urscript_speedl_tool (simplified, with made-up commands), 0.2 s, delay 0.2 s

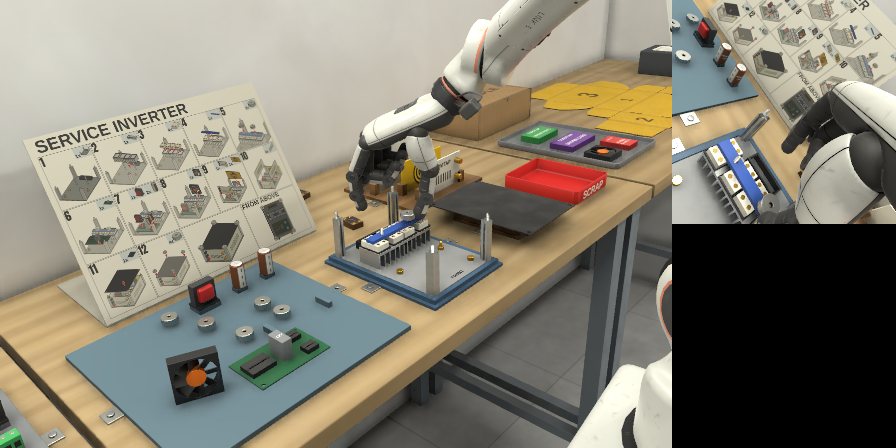R 56 430 994, -10 99 4, -96 -11 27, 51, tips 15 15 176, 21 113 178, 9 62 105, -14 57 94, -31 56 85. Base. Camera 512, -3 42 91, 100 7 0

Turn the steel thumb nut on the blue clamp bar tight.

speedl(in_tool([-0.048, 0.087, 0.011, 0.00, 0.00, 0.00]), a=5)
rq_move(167)
set_thumb([0.006, 0.012, -0.004])
set_index([0.000, 0.000, 0.000])
set_middle([0.000, 0.000, 0.000])
set_ring([0.000, 0.000, 0.000])
set_little([0.000, 0.000, 0.000])
set_base([0.000, 0.000, 0.00])
